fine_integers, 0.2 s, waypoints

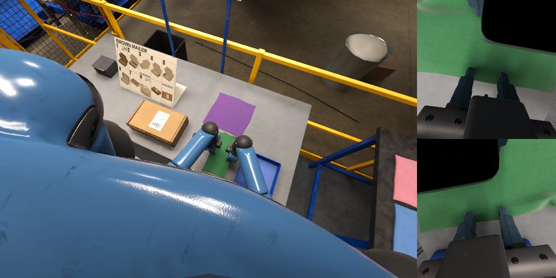R 380 24 28, 0 12 -99, 100 0 0, 40. L 381 125 28, 0 -13 -99, -100 0 0, 40. Base. Camera 84 24 896, 36 17 -92, 42 -91 0
37996,2445,2768,-21640,-21532,-1320,3979,38127,12506,2804,21516,-21616,1372,4022,0,0,0

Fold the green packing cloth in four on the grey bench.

38122,2475,2062,-21622,-21520,-1212,3979,38150,12262,2056,21511,-21619,1382,4022,5,-10,-2
